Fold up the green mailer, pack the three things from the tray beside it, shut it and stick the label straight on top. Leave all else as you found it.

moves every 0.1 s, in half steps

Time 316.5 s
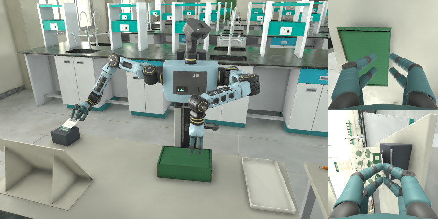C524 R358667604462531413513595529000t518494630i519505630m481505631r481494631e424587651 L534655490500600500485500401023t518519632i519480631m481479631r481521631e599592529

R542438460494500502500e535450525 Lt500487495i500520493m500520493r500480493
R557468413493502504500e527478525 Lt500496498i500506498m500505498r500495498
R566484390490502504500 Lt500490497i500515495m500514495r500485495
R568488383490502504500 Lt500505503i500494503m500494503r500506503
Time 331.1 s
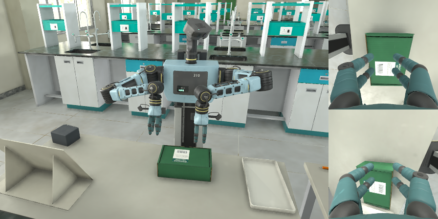C524 R486653531496597476515524596039t518472631i519528631m481528631r481472631e423619578 L542651510499600500485500401040t519528631i519472631m481471631r481528631e615588532

hold
hold
hold
hold
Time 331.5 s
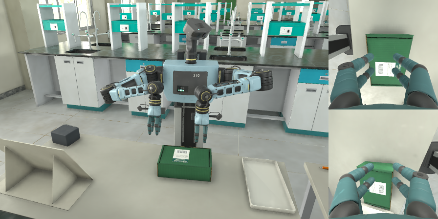C524 R485653530496597476515524596039t518472631i519528631m481528631r481472631e423619578 L542651510500600500485500401040t519528631i519472631m481471631r481528631e615587532

hold
hold
hold
hold
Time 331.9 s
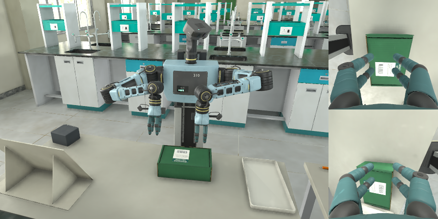C524 R486653531496597476515524596039t518472631i519528631m481528631r481472631e423619578 L542651510500600500485500401040t519528631i519472631m481471631r481528631e615587532

hold
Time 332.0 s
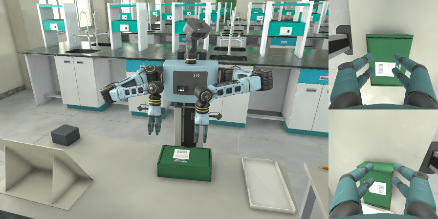C524 R486653531496597476515524596039t518472631i519528631m481528631r481472631e423619578 L542651510500600500485500401040t519528631i519472631m481471631r481528631e615587532

R500498503
done
